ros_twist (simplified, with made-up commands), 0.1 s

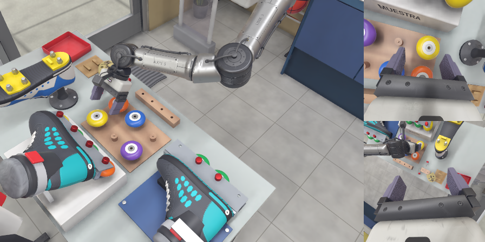R 485 -193 392, 54 43 -72, 56 -82 -7, 94. L 653 40 89, 60 2 -80, 6 -100 2, 79. Camera 988 645 865, -47 -39 -79, -69 72 6

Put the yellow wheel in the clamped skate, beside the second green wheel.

right_twist: {linear: {x: 0.000, y: 0.000, z: 0.000}, angular: {x: 0.00, y: 0.00, z: 0.00}}
right_gripper: {position: 0.094}
left_twist: {linear: {x: 0.019, y: -0.029, z: -0.052}, angular: {x: 0.05, y: 0.07, z: -0.14}}
left_gripper: {position: 0.079}
